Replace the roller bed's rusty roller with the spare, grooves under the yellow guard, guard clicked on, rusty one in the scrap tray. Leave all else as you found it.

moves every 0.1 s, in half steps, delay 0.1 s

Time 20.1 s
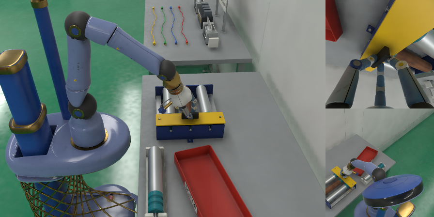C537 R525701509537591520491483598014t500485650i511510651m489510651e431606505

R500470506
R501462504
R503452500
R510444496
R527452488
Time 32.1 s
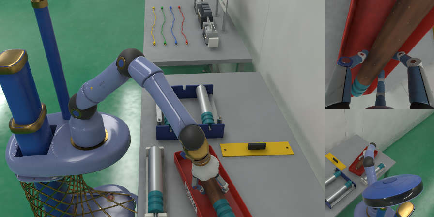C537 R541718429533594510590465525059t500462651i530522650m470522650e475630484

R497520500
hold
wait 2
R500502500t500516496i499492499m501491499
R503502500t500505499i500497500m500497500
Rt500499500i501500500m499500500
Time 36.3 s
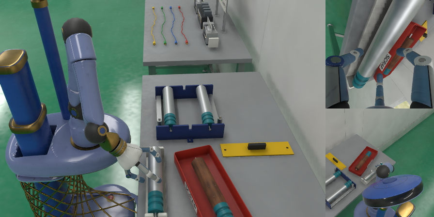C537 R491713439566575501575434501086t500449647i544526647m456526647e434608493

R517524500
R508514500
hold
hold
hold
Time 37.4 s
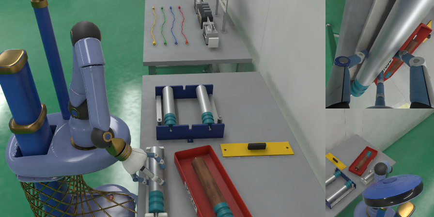C537 R493716439566575501575434501063t500462649i534522649m467523649e438609491

Ri489488498m511487498
Ri492487498m508487498
Ri494487498m506487498
Rm505487498
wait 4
R501498501
hold
hold
hold
R500474500
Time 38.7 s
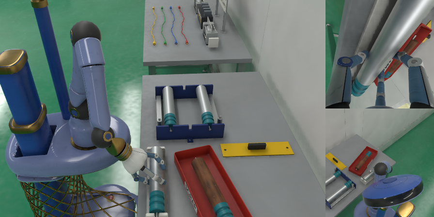C537 R494716439566575501575434501061t500463650i531523649m469523649e438609491

R500448500
R503426509
R507420521500500503500
R518434547500500508500
R526456572500500511500
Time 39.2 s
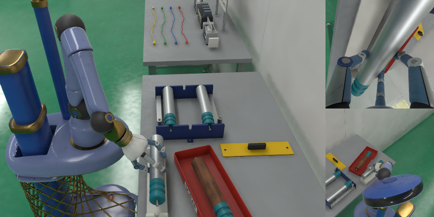C537 R495700444563577501577437501061t500463651i531522649m468522649e420605500

R536476594500500514500
R540486609501500518500
R543488618501500518500
R543490621501500518500
R543492621503500520500
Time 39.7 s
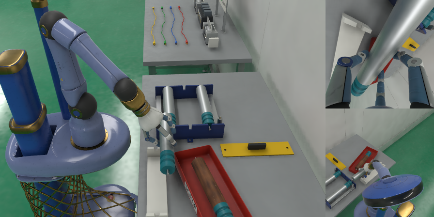C537 R505696473550587500587450502061t500463651i531522649m468522649e410605507

R543494621503500520500
R543496621503498520500
R543496621504498518500
R543498621503500520500
R543500621501500518500
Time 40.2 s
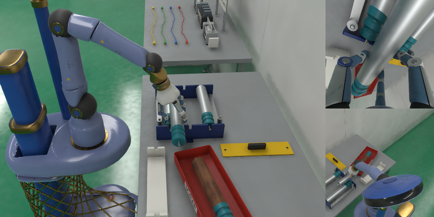C537 R515696505533594500594467502060t500463651i531522649m468523649e420605508

R543500618501500518500
R541500616503500520500
R537502604503500517500
R530502588501498513500
R521500564501498510500
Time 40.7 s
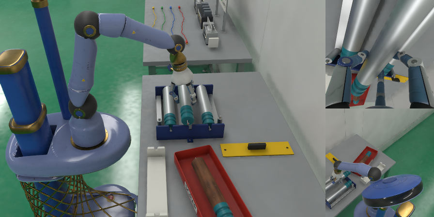C537 R524697533517599499598483502060t500463651i531523649m468523649e441608509

R515500544501500507500
R508500520
R503498506
hold
hold
hold
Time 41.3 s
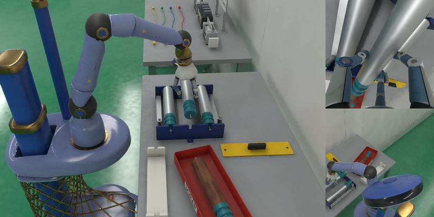C537 R526697539514599500599486502060t500463651i531523649m468523649e446609510

hold
hold
R499498499
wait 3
R497514500
R496532499500498500500
R497540500
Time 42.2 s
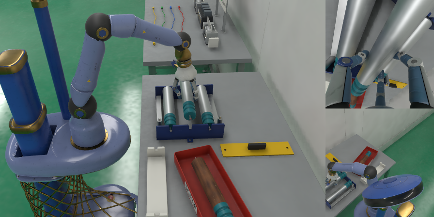C537 R526701539514599500599486503060t500463651i531523649m468523649e447610510

R497540500
R500534500
R500528500
R500524500
R499524499
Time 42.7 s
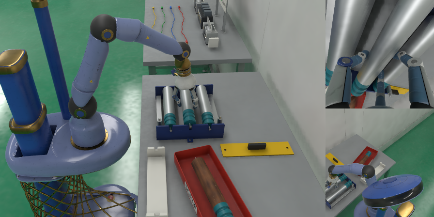C537 R526710539514599500599486503060t500463651i531523649m468523650e451611511

R499522499e513506493
R497518500
R497508500
R497502500
hold
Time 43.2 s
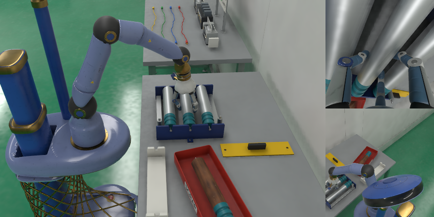C537 R526714539514599500599486503061t500464650i531523649m468523649e453612510

hold
Rt500482498i519511500m481511500
Rt500480498i521512500m479512500
Rt500480497i521512499m479512499
R500502500i516508497m484508497
Rt500493498i503501499m497500499
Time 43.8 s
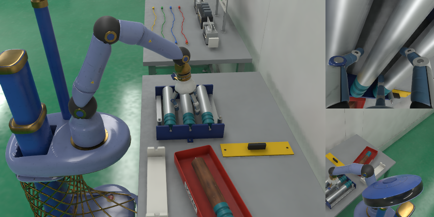C537 R526714539514599500599486503102t500449648i552535649m448535649e453612510

Rt500495499i498497500m502497500
Rt500497500i495496500m506496500
Rt500498501i496497500
Rt500499503
Rt500498502
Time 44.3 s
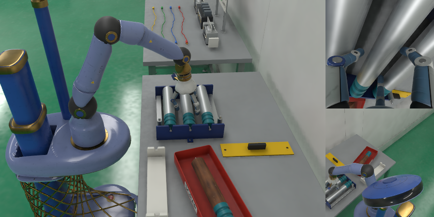C537 R526715539514599500599486503095t500452648i550532648m451532648e453612510

hold
Rt500498501
R499496501t500494497i505499498m496499498
R500476500t500500497i500496498m501496498
R500450500t500504497i496495498m505494498
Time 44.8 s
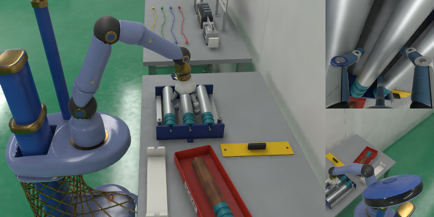C537 R526713539514599500599486503097t500449648i552531647m449530647e452612510

R503422497501502499500t500508499i492495499m508494499
R509406492503506497500t500511500i490494500m510494500
R520414480507514496500t500511500i489494500m511494500
R534434469511522492500t500512500i490494500m511494500
R550462457516534487500t500512500i490494500m510494500
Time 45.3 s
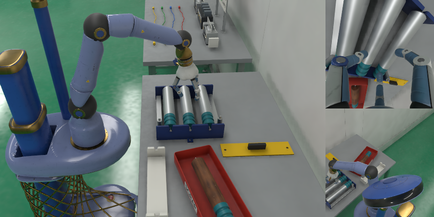C537 R530692536518598504598482493066t500464647i538522647m463522646e445609508

R559484445519542482500t500506500i490494500m510494500
R567498437520548480500t500505500i490494500m510494500
R573504434519552479500i496498500m503498500
R578508431514554480500t500511497i490495497m509495497
R580514430511556483500t500501500i498499500m501499500
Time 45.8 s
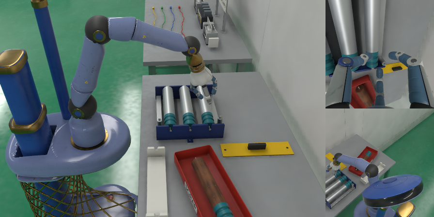C537 R548691520536593508581473449043t500474646i527516646m474515646e449610505

R580520430510558485500i496498500m503499500
R583524430509558486500t500503498i493495498m507496498
R584528429507560490500t500498501i499499501m501500501
R586532427507560493500
R586536427507560496500
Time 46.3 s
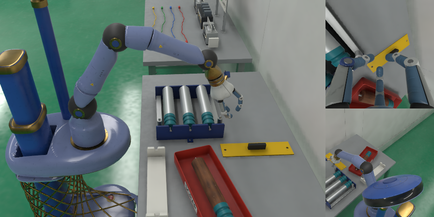C537 R571697501544590494541474413035t500475646i522513646m478513646e465619505

R586538430509558497500t500498500
R577538439507552499500
R566536447507544499500
R547528462507532499500
R530518473504522499500
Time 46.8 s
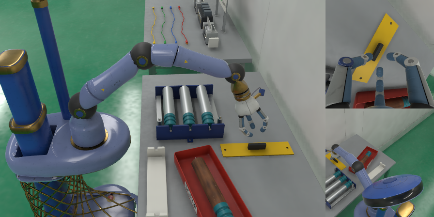C537 R589706486538591483500482402038t500473647i523513647m477514647e485637504

R516508487
hold
hold
R500500500
hold
hold
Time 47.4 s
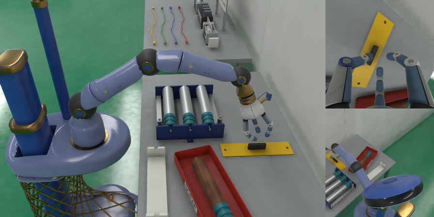C537 R591707484538591482496482402038t500473647i523513647m477514647e488640504

R499516499
R499532499501502499500
R499542499
R497542500
R497540500
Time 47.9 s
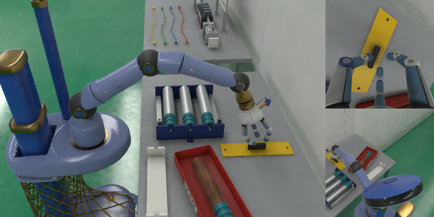C537 R591715484538591482495483402038t500473647i523513647m477514647e488641504

R500538500
R501530501
R500520503
R499508501
hold
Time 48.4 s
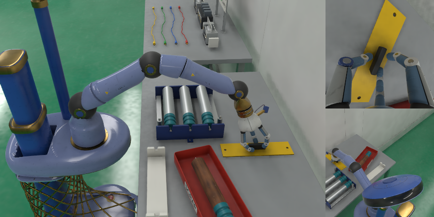C537 R591722484538591482495483402038t500473647i523513647m477514647e490643505

hold
Rt500512502i491495502m508495502
hold
Rt500514500m508495501
Rt500512498i488493498m511493498
Rt500519495i487492497m512493498
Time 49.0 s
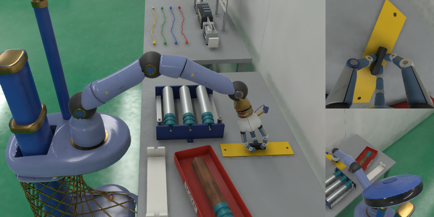C537 R591722484538591482495483402022t500483649i517510649m483510649e490643505

Rt500520494i487491496m511492498
Rt500523491i488490495m512489496
Rt500527486m511487494
Rt500529481i489488494
Rt500527482i490487494m510486494
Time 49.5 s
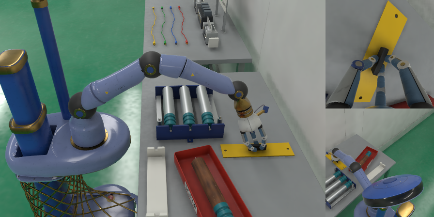C537 R591722484538591482495483402016t500489650i513513651m487513651e490643505

hold
hold
R500476500
R500450500
R497420500
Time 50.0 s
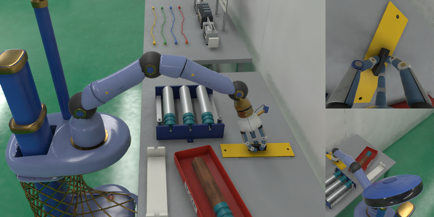C537 R591719484538591482495483402016t500491648i512515651m487515651e489642505

R493404504
R477398508
R457408517e452442502
R429432528
R405458537
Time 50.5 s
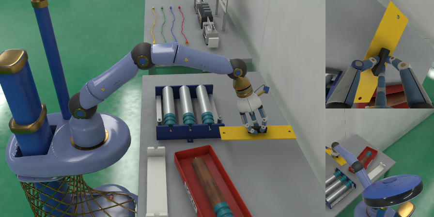C537 R585696487539590482495483402016t500491648i512516651m487515651e478628506

R389482544
R385496546501498501500
R384504544
R382506546
R384506547500500503500
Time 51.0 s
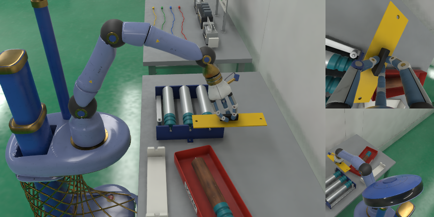C537 R555693498540590483496483402016t500491648i512516651m487515651e451611510

R386504544
R396504540
R413504535
R438504525
R457502517
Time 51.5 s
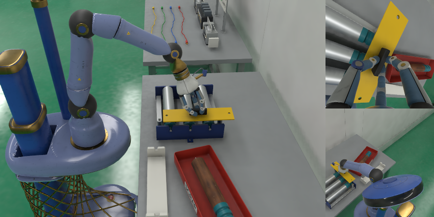C537 R529694507540590483496483402016t500491648i512516651m487515651e430605509

R479502510
R493500504501498501500
hold
hold
hold
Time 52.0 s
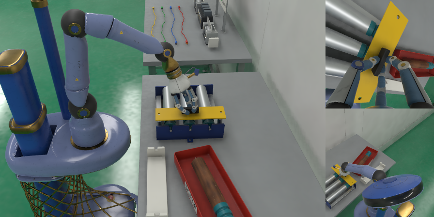C537 R525694509539591483497483401016t500491648i512516651m487515651e427605508

R500508503494498503500
R500516506489498503500
R500520506489498503500
R500518503493498501500
R499516501
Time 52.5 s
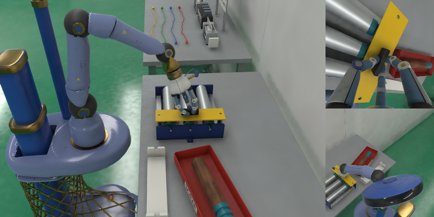C537 R525698510538590478499477403016t500491648i512516651m487515651e431606509

R499516501
R500516500
R500516500
R500514500
R497516500
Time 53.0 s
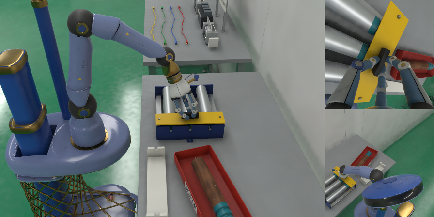C537 R525702510538590478499476403016t500492647i512516651m487515651e432606510

R499522499499500501500
R499524499
R499524499
R497520497
Rt500495503
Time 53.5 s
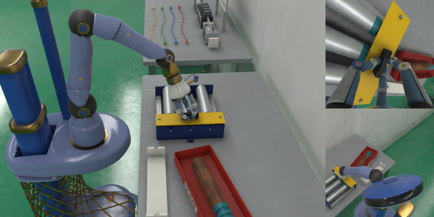C537 R525703510539589477499476403015t500495645i511519650m490518650e433606510

Rt500492504
R497516497t500490504
R500508500t500493504
R500498503
R500494503t500498503
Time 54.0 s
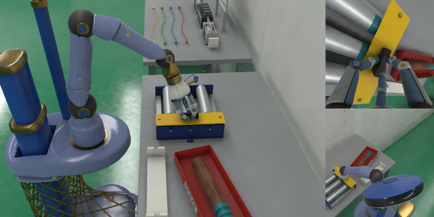C537 R525703509538590477499476403014t500489648i511514650m491513650e433606510

R500492506
R500492506
Rt500507496
Rt500511492
Rt500514490
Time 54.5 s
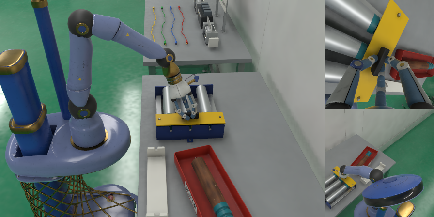C537 R525702509537590477499476403014t500487649i510513650m490512650e432606510

R499496507t500512493i494493497m507492496
R499496507t500504499i499497499m502497499
R499498507t500499502i501500500m499500500
Rt500497502i502499500m498499500
R500496506t500496501i502499499m498499499
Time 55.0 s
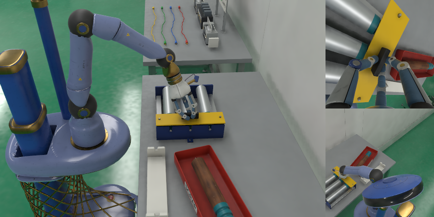C537 R525702509538590477499476403017t500487648i510516650m489514651e433606510

R500494503t500496500i503499499m497499499
R499488504t500495500i505499499m494499499
R499472504t500493499i508499498m492500497
R500454503t500490498i512500496m488501495
R499432501503500497500t500487498i516500496m485502494
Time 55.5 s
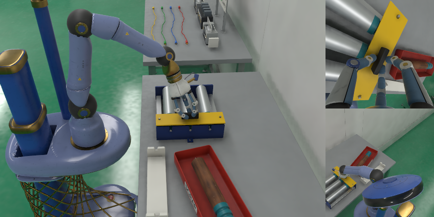C537 R525699510538590477499476403029t500480648i516516649m482516649e430606509

R493414499506498494500t500485499i515503499m482503496
R483406497511496489500t500483499i515506500m485506500
R472410497520494483500t500482500i514508501m487507502
R468428495524494479500t500482500i515509500m488508502
R468450495524494476500t500482500i516509500m486509501
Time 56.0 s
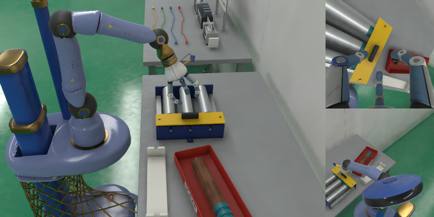C537 R521676510547587489501487401071t500456647i537521647m461522646e411605503

R475470497519494482500i513507500m488507500
R483482497514496489500
R493492499507498496500
Rt500499500m499501500
hold
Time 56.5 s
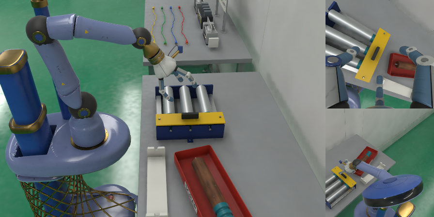C537 R516670509558582502504499400103t500441647i551529647m448530646e401607499

hold
hold
hold
hold
hold
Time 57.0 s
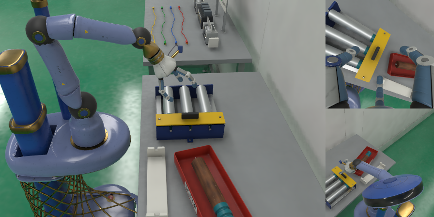C537 R516670509557582501504499400103t500441647i552530647m448530646e401607499

hold
hold
hold
hold
hold
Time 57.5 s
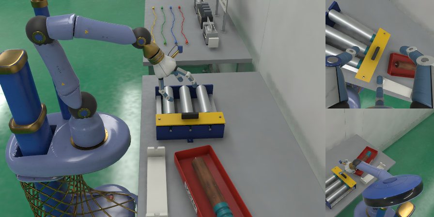C537 R516670509557582501504499400103t500440647i552530647m448530646e401607499

done
